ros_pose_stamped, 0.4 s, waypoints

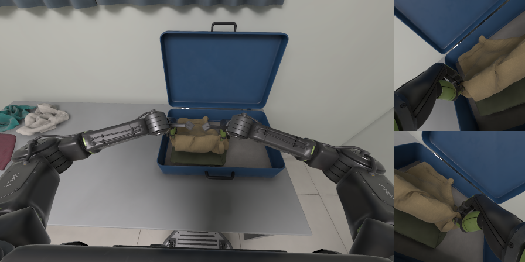R 503 -106 896, 0 1 -100, 100 -1 0, 2, tips 20 41 123, 22 61 127, 4 57 125, -13 51 122, -27 52 109. L 510 123 895, 0 1 -100, -100 0 0, 0, tips 17 -46 122, 23 -59 126, 4 -57 125, -13 -51 122, -28 -53 109. Base. Head 1 50. Camera 101 2 1422, 64 2 -77, 3 -100 0
right_pose: {position: {x: 0.5029, y: -0.1062, z: 0.8962}, orientation: {x: -0.711, y: -0.704, z: -0.006, w: 0.004}}
right_gripper: {position: 0.0023}
right_thumb: {thumb_x: 0.0200, thumb_y: 0.0413, thumb_z: 0.1234}
right_index: {index_x: 0.0217, index_y: 0.0606, index_z: 0.1266}
right_middle: {middle_x: 0.0037, middle_y: 0.0566, middle_z: 0.1253}
right_ring: {ring_x: -0.0126, ring_y: 0.0509, ring_z: 0.1219}
right_little: {little_x: -0.0273, little_y: 0.0524, little_z: 0.1094}
left_pose: {position: {x: 0.5100, y: 0.1230, z: 0.8948}, orientation: {x: -0.708, y: 0.706, z: 0.006, w: 0.004}}
left_gripper: {position: 0.0000}
left_thumb: {thumb_x: 0.0169, thumb_y: -0.0455, thumb_z: 0.1220}
left_index: {index_x: 0.0231, index_y: -0.0593, index_z: 0.1263}
left_middle: {middle_x: 0.0040, middle_y: -0.0570, middle_z: 0.1251}
left_ring: {ring_x: -0.0125, ring_y: -0.0507, ring_z: 0.1219}
left_little: {little_x: -0.0276, little_y: -0.0531, little_z: 0.1094}
base: {forward: 0.0000, left: 0.0000, turn_left: 0.000}
head: {pan: 0.026, tilt: 0.872}

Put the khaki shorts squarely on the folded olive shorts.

right_pose: {position: {x: 0.4711, y: -0.1063, z: 0.8644}, orientation: {x: -0.710, y: -0.704, z: -0.005, w: 0.004}}
right_gripper: {position: 0.0000}
right_thumb: {thumb_x: 0.0184, thumb_y: 0.0633, thumb_z: 0.1133}
right_index: {index_x: 0.0201, index_y: 0.0419, index_z: 0.1196}
right_middle: {middle_x: 0.0039, middle_y: 0.0504, middle_z: 0.1221}
right_ring: {ring_x: -0.0126, ring_y: 0.0517, ring_z: 0.1220}
right_little: {little_x: -0.0272, little_y: 0.0524, little_z: 0.1094}
left_pose: {position: {x: 0.4786, y: 0.1228, z: 0.8635}, orientation: {x: -0.708, y: 0.706, z: 0.006, w: 0.004}}
left_thumb: {thumb_x: 0.0212, thumb_y: -0.0806, thumb_z: 0.0990}
left_index: {index_x: 0.0191, index_y: -0.0322, index_z: 0.1133}
left_middle: {middle_x: 0.0050, middle_y: -0.0454, middle_z: 0.1191}
left_ring: {ring_x: -0.0130, ring_y: -0.0512, ring_z: 0.1218}
left_little: {little_x: -0.0275, little_y: -0.0531, little_z: 0.1094}
base: {forward: -0.0001, left: 0.0002, turn_left: 0.000}
